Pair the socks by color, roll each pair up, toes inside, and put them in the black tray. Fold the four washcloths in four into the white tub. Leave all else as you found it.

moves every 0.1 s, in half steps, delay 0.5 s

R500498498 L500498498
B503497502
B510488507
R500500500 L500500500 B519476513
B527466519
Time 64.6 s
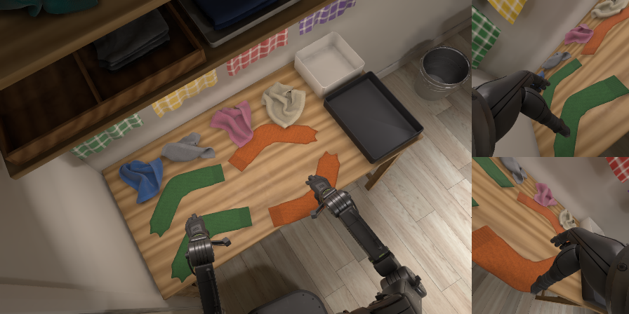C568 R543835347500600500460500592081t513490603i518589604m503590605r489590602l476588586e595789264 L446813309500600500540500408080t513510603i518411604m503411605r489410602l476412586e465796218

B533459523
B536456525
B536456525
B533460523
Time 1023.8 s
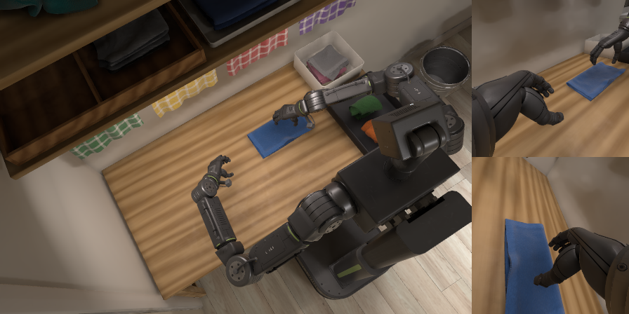C568 R520850426495600500401495514063t513501605i518577605m503578605r489578602l477578591e618790435 L464836374549584523527511404041t512488605i518434605m504433605r489432603l477432592e483797276

R500502498500492500500
R496506498500484500500
R492512499500474498500
R490516499500466498500
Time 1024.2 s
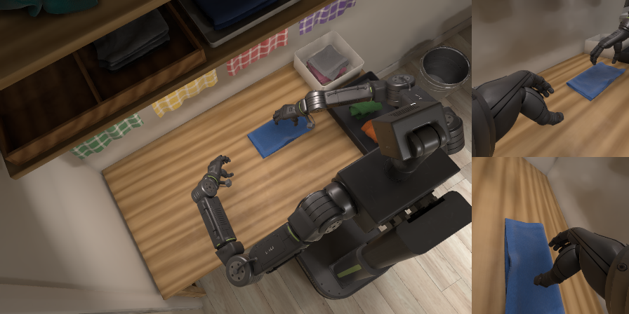C568 R520850426495600500401495514063t513501605i518577605m503578605r489578602l477578591e620799430 L464836374549584523527511404041t512488605i518434605m504433605r489432603l477432592e483797276

R488518499500462498500
R488518499500462498500
R488518499500462498500
R490518499502460498500
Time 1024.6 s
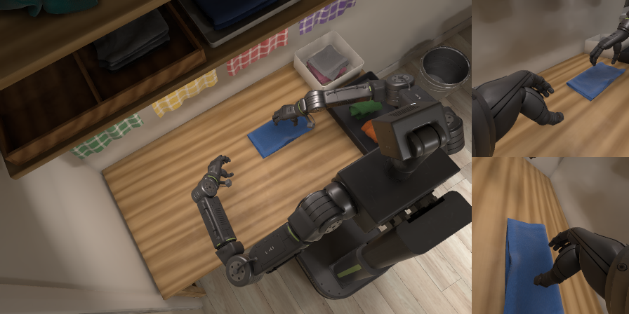C568 R520851426495600500400495509063t513501605i518577605m503578605r489578602l477578591e619799430 L464836374548584523527511404041t512488605i518434605m504433605r489432603l477432592e483797276

R488518497502460498500
R488518499500460498500
R488518497500462498500
R490516497500466498500
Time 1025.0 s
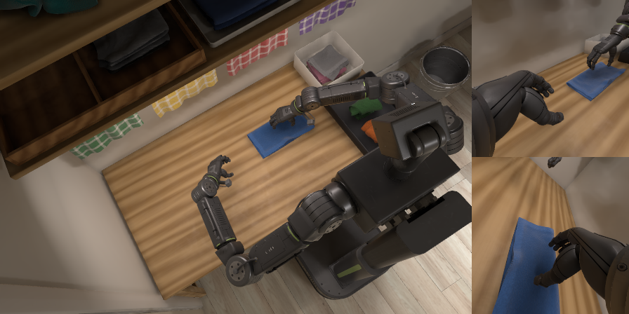C568 R517854426497600499401497486063t513501605i518577605m503578605r489578602l477578591e615796431 L464836374548584523527511404041t512488605i518434605m504433605r489432603l477432592e483797276

R492512497500472498500
R496508498500480500500
R498510498502488500500
R500514500
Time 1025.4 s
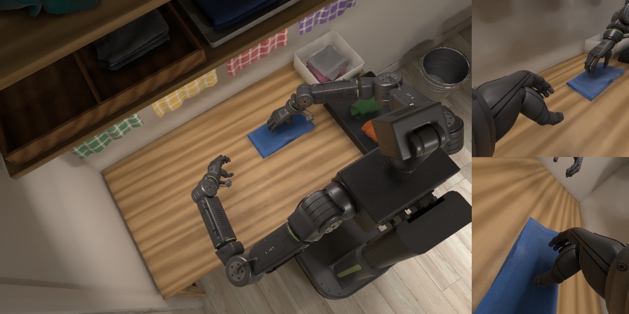C568 R515858426499600499407499463063t513501605i518577605m503578605r489578602l477578591e608796430 L464836374548584523527511404041t512488604i518434605m504433605r489432603l477432592e483797276

R502520500
R504524500
R504526499
R502524498
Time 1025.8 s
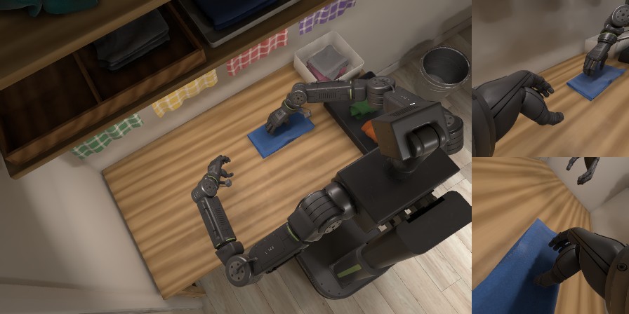C568 R513860425500600499414499449063t513501605i518577605m503578605r489578602l477578591e602797427 L464837374549584523527511404041t512488605i518434605m504433605r489432603l477432592e483797276

R502520498
R502514500500500500500
hold
hold
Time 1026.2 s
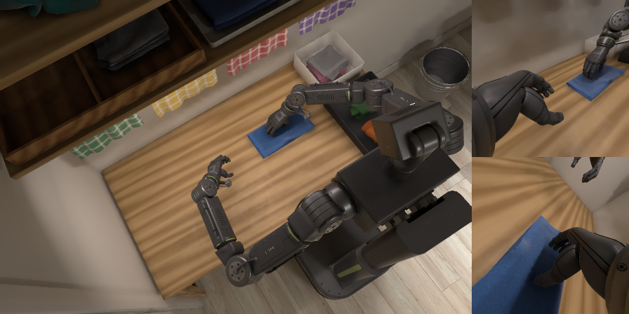C568 R513864425500600500415500447063t513501605i518577605m503578605r489578602l477578591e601798425 L464836374549584523527511404041t512488605i518434605m504433605r489432603l477432592e483797276

hold
hold
Rt500505500i500496500m500495500r500495500l499497501
hold
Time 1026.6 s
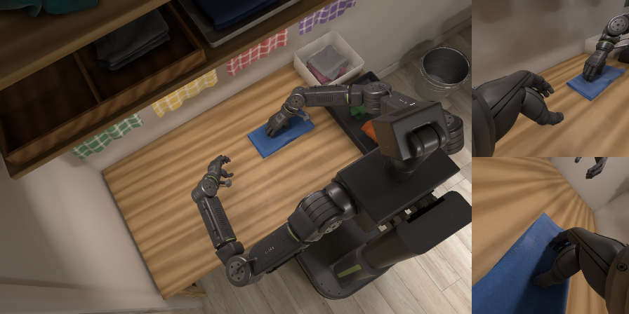C568 R513867425500600500415500447064t513501605i518577605m503577605r489578602l477578591e600800423 L464836374548584523527511404041t512488605i518434605m504433605r489432603l477432592e483797276

Rt500501500i500498500m500499500r500495500l500497501
Rt500515500i500491500m500496500r500495500l500497500
Rt501527497i500485500m500493500r500495500l500498499
Rt502531495i500483499m500491499l499498499
Rt503529492i500482497m500488499r500493500l499496499
Rt501513496m500489499r500489500l499491498
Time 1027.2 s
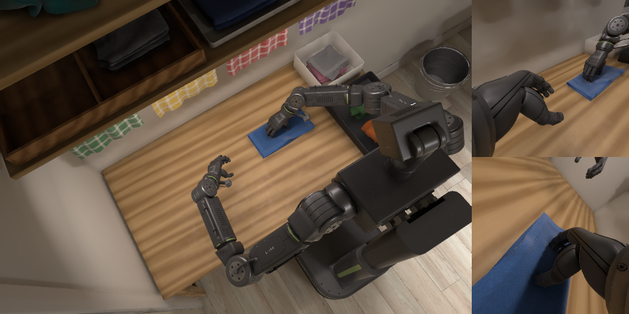C568 R513868425500600500415500447060t513503604i518575605m503575605r489574602l477574592e599800423 L464836374549584523527511404041t512488605i518434605m504433605r489432603l477432592e483797276

R504502499t500502500i500492499m500492500r500490500l499492500
Rt499496502i500497500m500497501r500495500l500496500
Rt499489503i500503501m500501501r500501500l500501500
Rt498484503i500507501m500504501r500505500l500504499
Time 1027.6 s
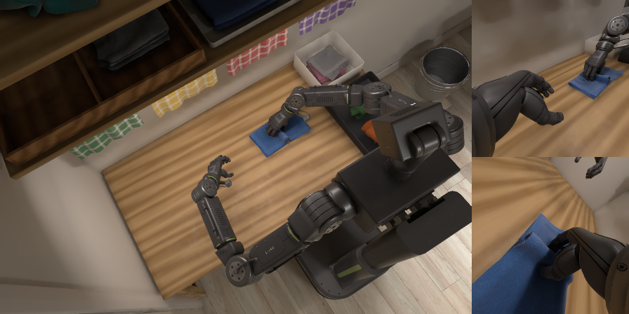C568 R513868425500600500415500447028t513525603i518563605m503568604r489569602l478569593e599800423 L464836374549584523527511404041t512488605i518434605m504433605r489432603l477432592e483797276

Rt499485503i500507501l500504500
Rt499487502i500507501m500504501l500503500
Rt500490501i500506501
Ri500505501
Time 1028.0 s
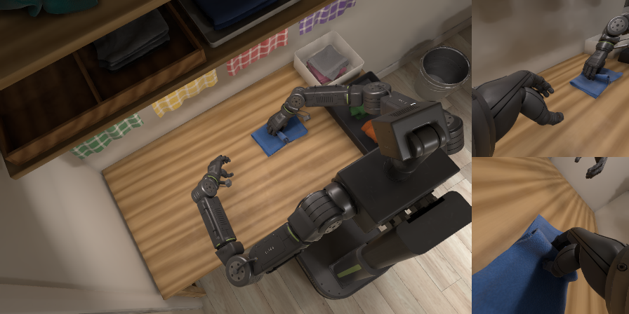C568 R513868425500600500415500447012t514532601i518555604m503559604r489558602l476560592e599800423 L464836374549584523527511404041t512488605i518434605m504433605r489432603l477432592e483797276

Rt500502500i500499500m500499500r500497500l500498500
Rt500506500i500496500m500496500r500495500l500495500
Ri500495500
Rt501507499i500497500m500499500r500495500l500495500
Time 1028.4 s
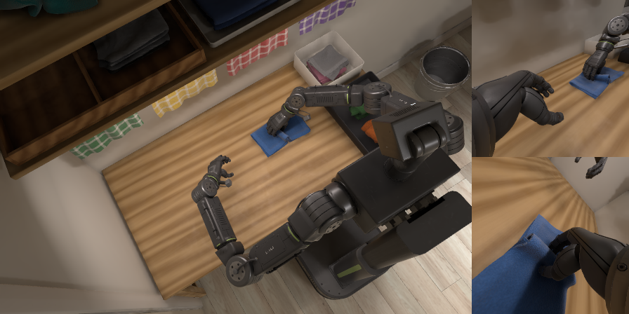C568 R513868425500600500415500447030t513518604i518561605m503562605r489563602l477564592e599800423 L464836374548584523527511404041t512488605i518434605m504433605r489432603l477432592e483797276

Rt502520495i500490498m500495499r500495500l500495500
Rt503530489i500485495m500492498
Rt503528489i499484495m500491498r500497500l500497500
Rt503521490i499486495m500492498r500497500l500497500
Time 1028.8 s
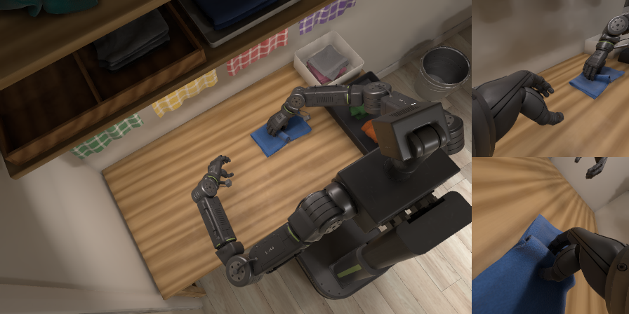C568 R513867425500600500415500447033t512516605i518561605m503562605r489561602l477563592e599800423 L464836374549584523527511404041t512488604i518434605m504433605r489432603l477432592e483797276

Rt503520490i499486495m500492498r500496500l500497500
Rt503521489i500485495m501492498r500496500l500497500
Rt503522489i500484495l500497500
Rm501492498r500497499
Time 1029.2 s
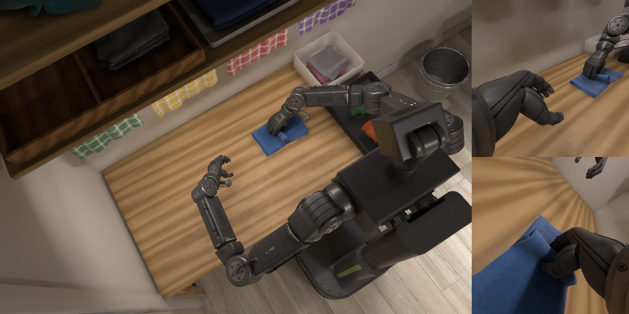C568 R513868425500600500415500447010t514532601i518553604m503556604r489555602l477556592e599800423 L464836374549584523527511404041t512488605i518434605m504433605r489432603l477432592e483797276

Rt503523488i499483494m500491497r500496499l500497500
Rt503524488
Rt503525487i499483493m500491497r501496500
Ri500482493l500499500
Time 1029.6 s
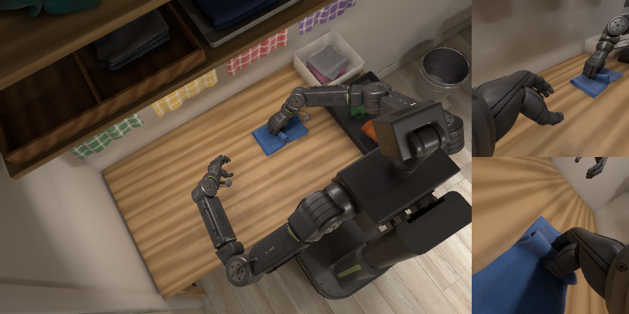C568 R513868425500600500415500447007t513534602i517552604m503553604r489552603l476552592e599800423 L464836374549584523527511404041t512488605i518434605m504433605r489432603l477432592e483797276

Rm501491497l500499500
Rr500497499
Rt503526486m500491496l500499500
Ri498482493r500497499
Rm500491496l500499500
Rr500497499
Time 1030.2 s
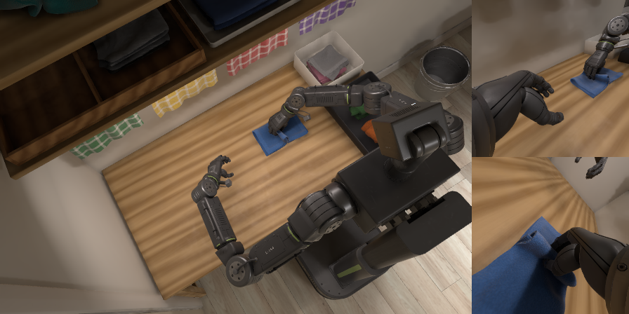C568 R513868425500600500415500447006t513533602i518551605m503552605r490549603l476549592e599800423 L464836374548584523527511404041t512488605i518434605m504433605r489432603l477432592e483797276

R504502500t503527486m501491497r500497499
R504496500
R504486500i499481492l500499500
R502474498m500490496r501497499
R502464498t503528485r501496499
R502458498i493483493l501499500
R504456499m501490496
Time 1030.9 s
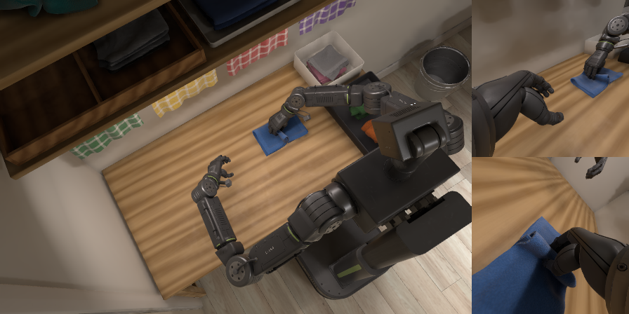C568 R513867425500600500415500447006t514533603i518551605m503551605r489548603l476547592e599800423 L464836374549584523527511404041t512488605i518434605m504433605r489432603l477432592e483797276

R504456500i495481492m501490496l500499500e506478517
R502456500t503528485r500498500e506476517
R502458500l500499500
R502458500i504479492
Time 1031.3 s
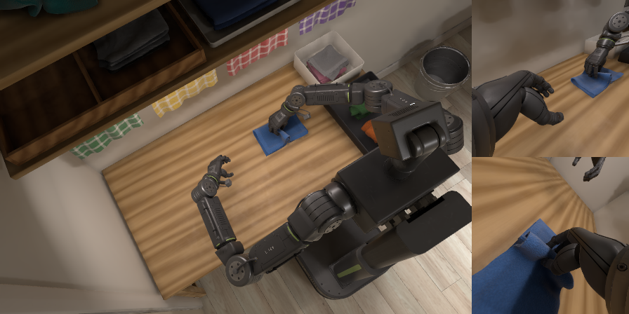C568 R513864425500600500415500447004t517533603i525549605m503550605r490547603l476546592e601798425 L464837374549584523527511404041t512488605i518434605m504433605r489432603l477432592e483797276

R504458500500502500500
R504456500t502528484r500498499
R504456500500504500500m501490495
R506458501
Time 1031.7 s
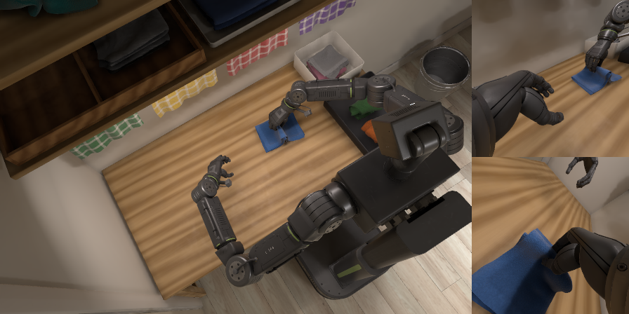C568 R513857425500600500415500447004t515534603i513551605m503549605r490545603l477545592e602795428 L464836374549584523527511404041t512488605i518434605m504433605r489432603l477432592e483797276

R508458501500504500500
R508456503500504500500m500490496
R508456503500506500500
R509458505l500499500
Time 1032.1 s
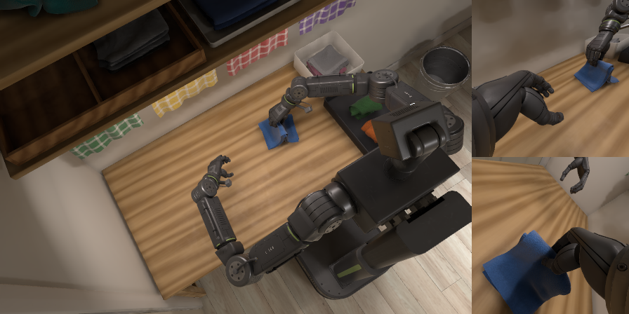C568 R513849426500600500415500448004t515534603i513551606m503549605r489544603l477545592e604792430 L464836374549584523527511404041t512488605i518434605m504433605r489432603l477432592e483797276

R510460503500504500500t503529484r500498500
R510464503498504500500
R510472503i503479491e507482509
R508478503
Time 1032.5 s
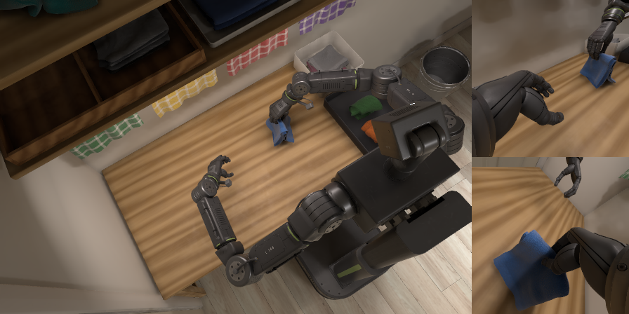C568 R514843426500600500414500449003t515534603i513551606m504549605r489544603l477545592e606789433 L464836374549584523527511404041t512488604i518434605m504433605r489432603l477432592e483797276

R506486501500502500500i501478491
Rt500530484
Rm501489495r500498499
Rl500499500
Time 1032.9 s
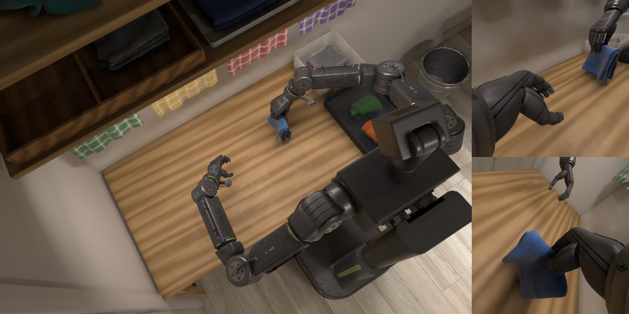C568 R515835427500600500412500452003t515533603i513551606m502548605r489544603l477544592e608786435 L464836374549584523527511404041t512488605i518434605m504433605r489432603l477432592e483797276

Rt501530483i498477490
Rr501498500l500499500
Rm502489495
hold
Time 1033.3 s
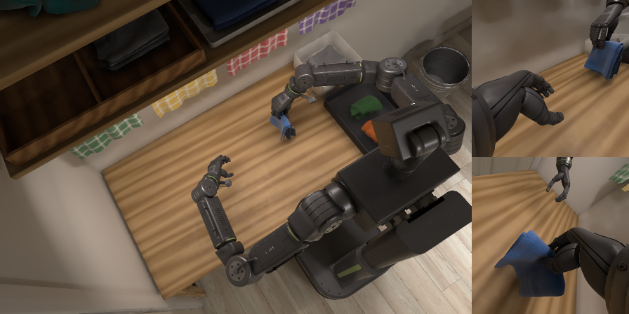C568 R515833427500600500411500453003t517534603i519551606m502549606r489543603l477544592e609784436 L464836374549584523527511404041t512488605i518434605m504433605r489432603l477432592e483797276

hold
hold
hold
hold
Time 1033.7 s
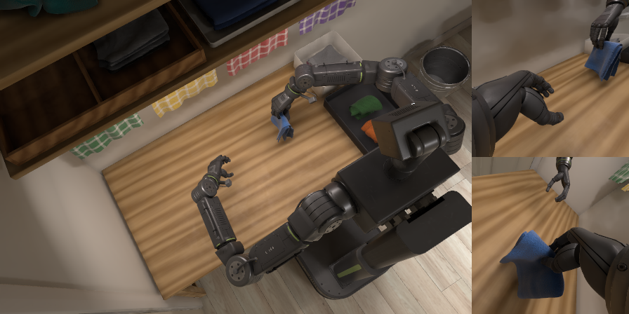C568 R515833427500600500411500454003t516534604i517551607m502548606r489542603l477543592e609784436 L464836374549584523527511404041t512488604i518434605m504433605r489432603l477432592e483797276

hold
hold
hold
hold
